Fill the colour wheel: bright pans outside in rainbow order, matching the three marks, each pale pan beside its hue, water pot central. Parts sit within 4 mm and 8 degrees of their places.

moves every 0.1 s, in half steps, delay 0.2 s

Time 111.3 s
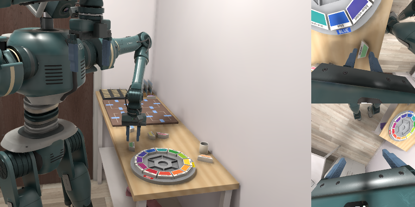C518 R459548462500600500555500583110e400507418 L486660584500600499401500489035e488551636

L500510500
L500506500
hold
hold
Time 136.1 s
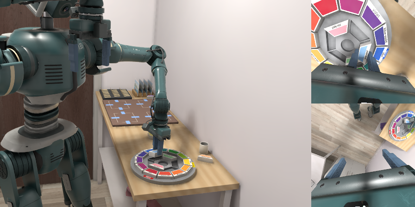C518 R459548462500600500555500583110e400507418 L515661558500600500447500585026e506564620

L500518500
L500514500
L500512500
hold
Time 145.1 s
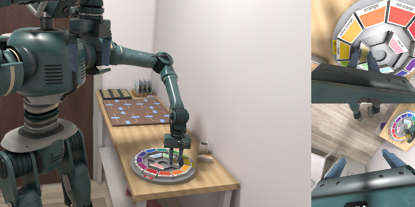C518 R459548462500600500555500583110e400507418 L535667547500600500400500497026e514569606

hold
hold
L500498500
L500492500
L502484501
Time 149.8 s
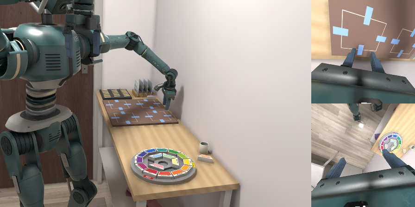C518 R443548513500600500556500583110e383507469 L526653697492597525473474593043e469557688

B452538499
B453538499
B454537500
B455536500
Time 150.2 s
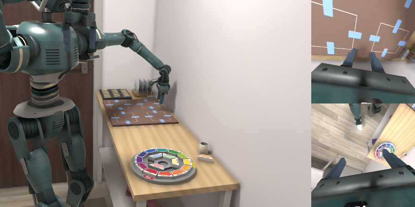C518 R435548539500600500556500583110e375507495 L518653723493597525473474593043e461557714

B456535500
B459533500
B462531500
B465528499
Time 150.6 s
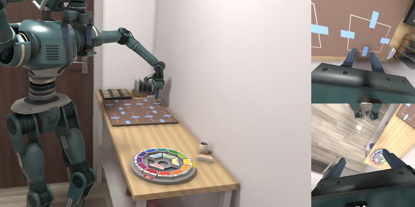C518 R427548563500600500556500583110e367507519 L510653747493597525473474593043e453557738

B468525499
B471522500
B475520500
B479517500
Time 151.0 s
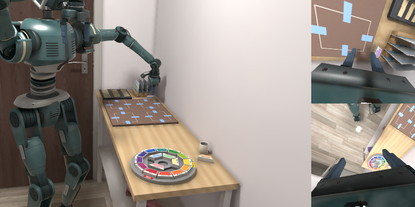C518 R420548582500600500556500583110e361507538 L504653766493597525473474593043e447557757

B484513500
B488509500
B493506500
hold
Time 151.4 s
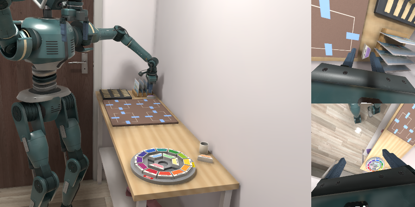C518 R417548594500600500556500583110e357507550 L501653778493597525473474593043e444557769

hold
hold
hold
hold
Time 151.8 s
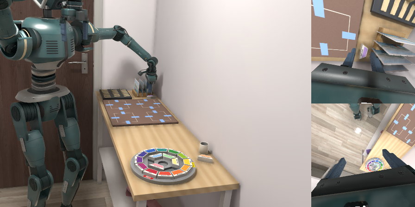C518 R416548596500600500556500583110e356507552 L500653780493597525473474593043e443557771

hold
hold
hold
L505512509502500501497
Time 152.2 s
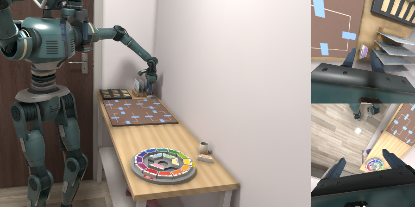C518 R416548596500600500556500583110e356507552 L500653780493597525473474593043e443557771

L510526519
L514536525502500501500
L516538526504498501500
L514536523
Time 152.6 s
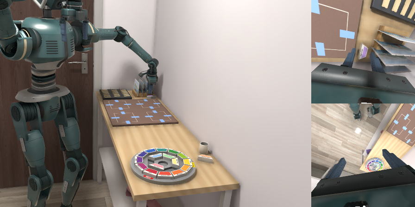C518 R416548596500600500556500583110e356507552 L501657783492596526473473593043e445558770

L512530518503500499500
L506522511
L501514507
L501506503
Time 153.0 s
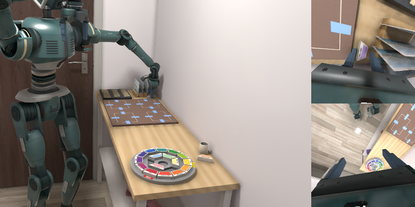C518 R416548596500600500556500583110e356507552 L504664787491596527473471592040e452562764

L502504501
hold
hold
hold
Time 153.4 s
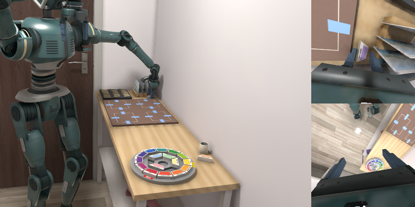C518 R416548596500600500556500583110e356507552 L505666788492596528473471592040e453563763

L501504498
L501510498
L501512498
L500508500
L500504500
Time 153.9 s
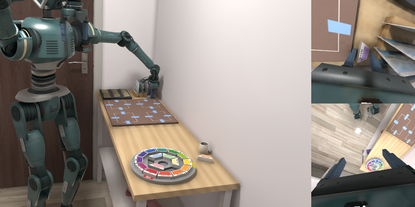C518 R416548596500600500556500583110e356507552 L505667787492596528473471592040e454564762

L500502500
hold
hold
L500500500500500500483
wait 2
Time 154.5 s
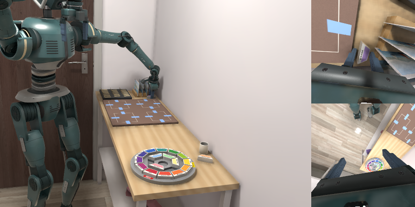C518 R416548596500600500556500583110e356507552 L505668788492596528473471592040e455565762

hold
hold
hold
L500492500
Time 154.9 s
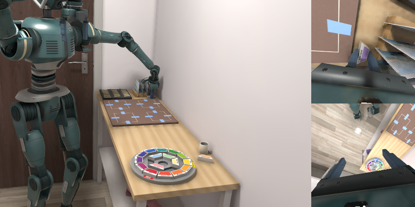C518 R416548596500600500556500583110e356507552 L505668787492596528473471592028e455565762

L500482500
L500470500
L499462497
L496460488499506502500
L490460470497514501500
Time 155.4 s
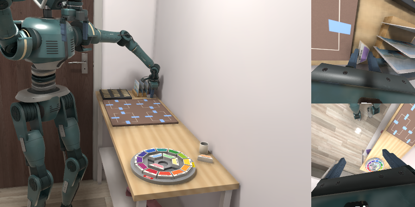C518 R416548596500600500556500583110e356507552 L505664787492596528473471592028e453563764

L480464447495526502500
L472470426492536503500
L464480402490548503500
L458488384490558503500
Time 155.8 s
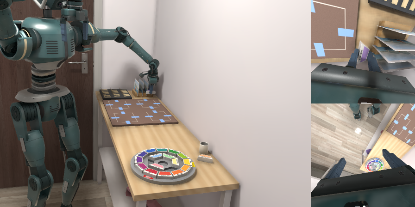C518 R416548596500600500556500583110e356507552 L503657783493596527480472594028e446558769

L454496374491560501500e480494513
L453500371491560501500e489502506
L452500373491562501500
L452500373494562500500
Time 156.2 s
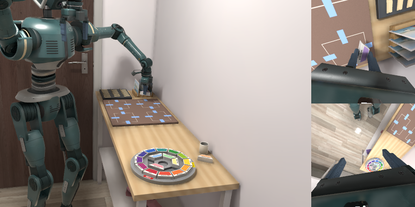C518 R416548596500600500556500583110e356507552 L494653757503598522523478595028e439555773

L454500374496562499500
L454500374497562497500
L454500374500562496500
L453500375500562494500
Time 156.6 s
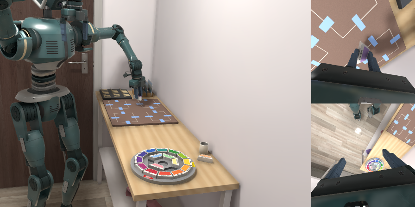C518 R416548596500600500556500583110e356507552 L484653729512598514564482575028e442556772

L453500375503562493500
L454500378503560493500e574536428
L461500394503550493500
L470498415503540493500
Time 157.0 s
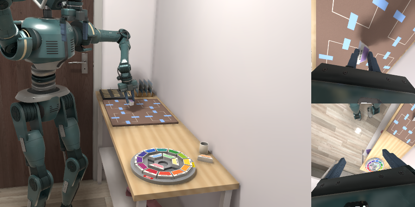C518 R416548596500600500556500583110e356507552 L473653702522597507590477537028e454563763

L477500443503528497500
L486500464503518499500
L494500483501508498500
hold
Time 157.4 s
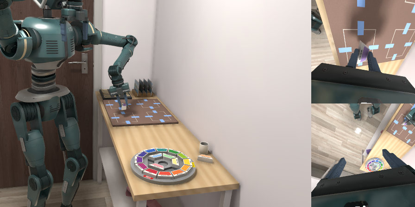C518 R416548595500600500556500583110e356507552 L466653682528596502596472507028e466569748

hold
hold
B501499500
B504497500
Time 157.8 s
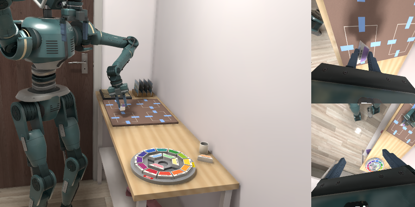C518 R416548596500600500556500583110e356507552 L465653680528596501596472503028e467570746

B509493500
B514489500
B519485499
B523482499
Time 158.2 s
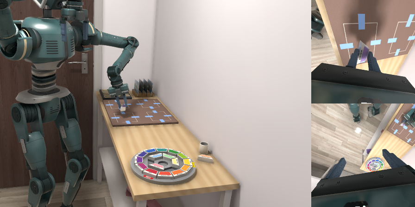C518 R417548594500600500556500583110e357507550 L466653678528596501596472503028e468570744

B527479499
B531476499
B534473499
B537470499
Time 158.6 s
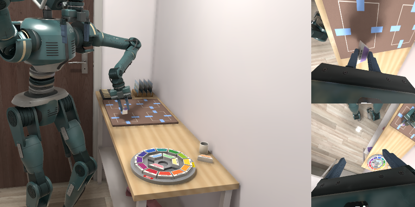C518 R421548580500600500556500583110e361507538 L471653664528596501596472503028e472570732

B541468499
B543466499
B545465499
B546463499
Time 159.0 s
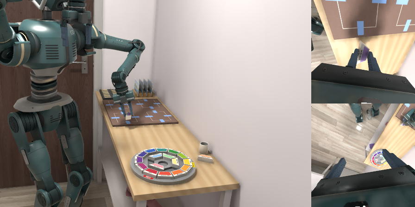C518 R427548559500600500556500583110e367507518 L477652643528596501596472503028e478570712

B548462499
B549462499
B549462499
B548461499
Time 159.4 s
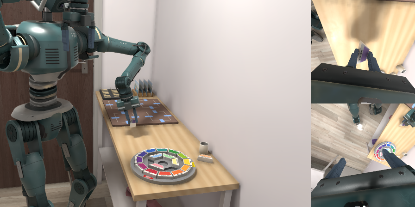C518 R435548534500600500557500582110e374507493 L485652618528596501596472502028e486570687

B547462498
B547463498
B545465499
B543466499
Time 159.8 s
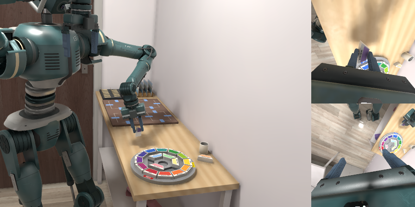C518 R443548507500600500557500582110e382507468 L493652591528596501596472502028e495570660

B540468499
B538470499
B534473499
B531476499
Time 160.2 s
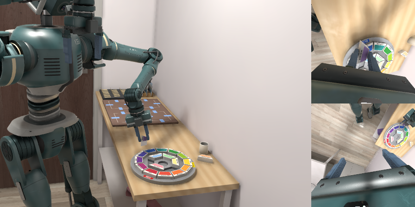C518 R450548484500600500557500582110e389507444 L501653568528596501596472502028e503570637

B527479499
B523482500
B518485500
B514489500
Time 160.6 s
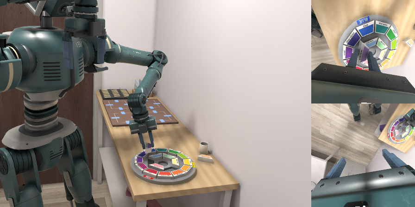C518 R455548468500600500557500582110e394507428 L506653552528596501596472501028e508570620

B510493499
B505496500
hold
hold
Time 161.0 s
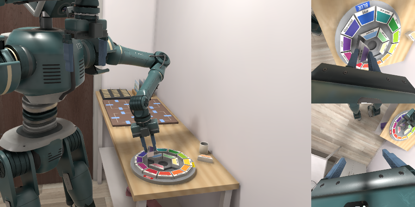C518 R457548462500600500557500582110e396507420 L508653545528596501596472501028e511570612

hold
hold
hold
hold
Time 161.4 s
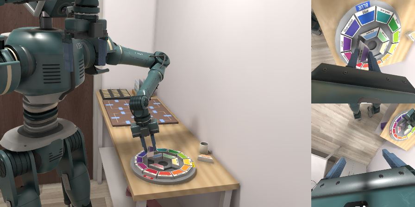C518 R457548462500600500557500582110e396507419 L508653546528596501596472502028e510570611

L500502500
L503512503500498500500
L506522507500496500500
L506526507500496500500
L505524504
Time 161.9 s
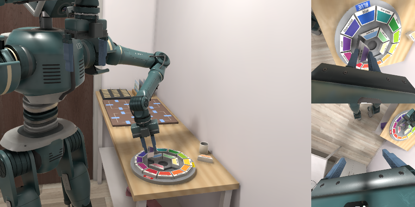C518 R457548462500600500557500582110e396507419 L508654546528596501596471502028e510570611

L502516501
L500508500
hold
hold
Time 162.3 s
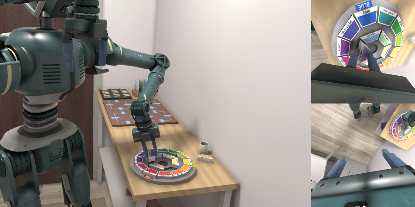C518 R457548462500600500557500582110e396507419 L509658547529596502596471504028e510572610

L499508502500498500500
L499514502
L500520500
L500522500
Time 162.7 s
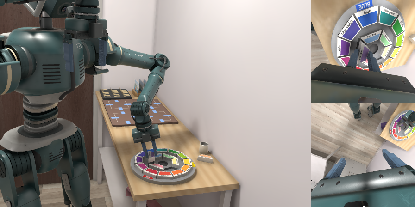C518 R457548462500600500557500582110e396507419 L509659547528596502596471504028e511573610

L500520500
L500518500
L500514500
L500510500
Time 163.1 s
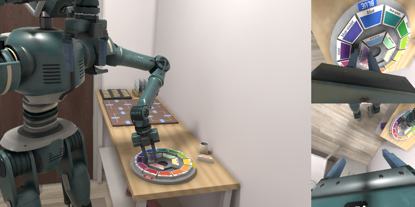C518 R457548462500600500557500582110e396507419 L509664547528596502596471505028e511575609

hold
hold
hold
L500506500500500500510
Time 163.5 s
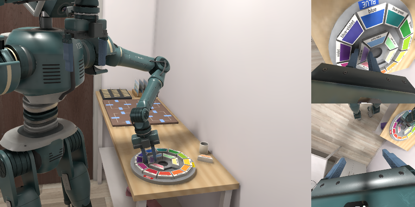C518 R456548462500600500557500582110e396507419 L509666547529596502596471504028e511575608

L500504500500500500507
hold
hold
L501502503
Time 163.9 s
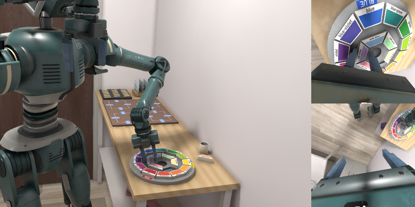C518 R456548462500600500557500582110e396507419 L509665547528596502596472504035e511575608

L501494503
L501484503
L502472501
L507468503500496500500
L519470506497490503500
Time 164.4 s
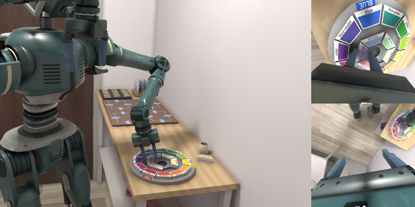C518 R457548462500600500557500582110e396507419 L509663547528596502596472505035e511575609

L539480511494480504500
L561492520491466507500
L584500527489454511500
L605502534487444512500
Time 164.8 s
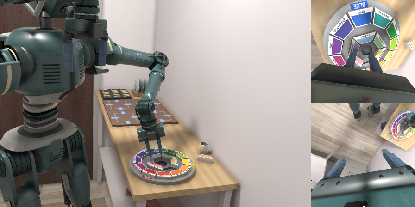C518 R457548462500600500557500582110e396507419 L515658549526597502595474516035e509571613

L615502536486436514500
L619500537488434514500
L621500538490434515500
L620500540492434514500
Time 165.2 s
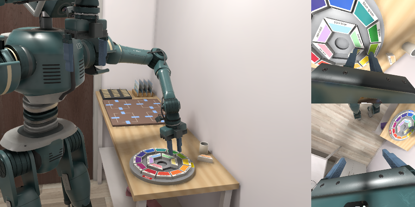C518 R457548462500600500557500582110e396507419 L538658556515599501580487558035e507567617

L609504535495438513500
L594510529497448512500e530512447
L568516523499462508500
L545514516500474504500
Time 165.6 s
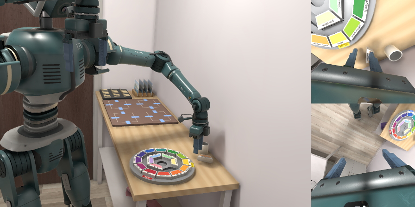C518 R457548462500600500557500582110e396507419 L563659564504600500545498589035e511569611

L523514512501486503500
L509512504
L502510501
L500508500
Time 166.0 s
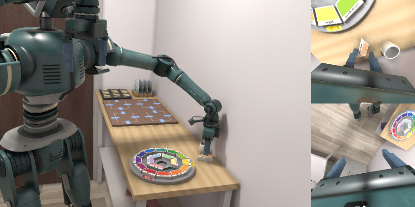C518 R457548462500600500557500582110e396507419 L571662567500600500530500595035e515572602

L500506500500500500500
hold
hold
hold
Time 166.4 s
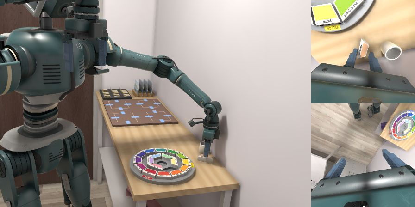C518 R457548462500600500557500582110e396507419 L571663567500600500530500595035e515573601

L497510501
L496520500
L497526501
L500524500
L500514500
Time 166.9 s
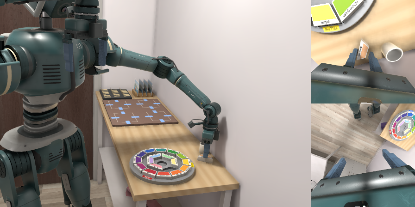C518 R457548462500600500557500582110e396507419 L571665567500600500530500595035e515574601

L500506500500500500487
hold
L500502500
hold
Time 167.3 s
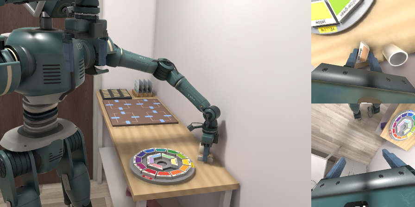C518 R457548462500600500557500582110e396507419 L571669567500600500530500595034e515575600

hold
L500494500500500500495
L500484500
L500470500
L498460499
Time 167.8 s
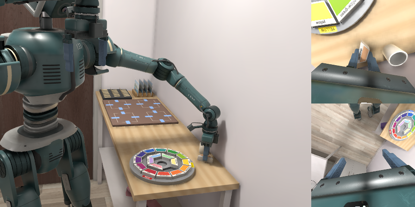C518 R457548462500600500557500582110e396507419 L571668567500600500530500595026e515575600

L490458492500494500500
L477460482500486500500
L457468468500474500500
L440474456500464500500
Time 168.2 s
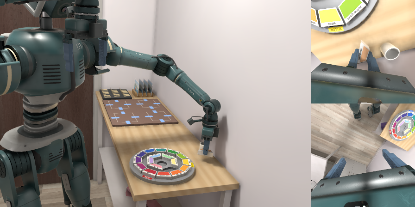C518 R457548462500600500557500582110e396507419 L569660566500600500527500596026e514571603

L420486442499452502500
L405494430499444502500
L398500427501440503500
L400502427501440503500
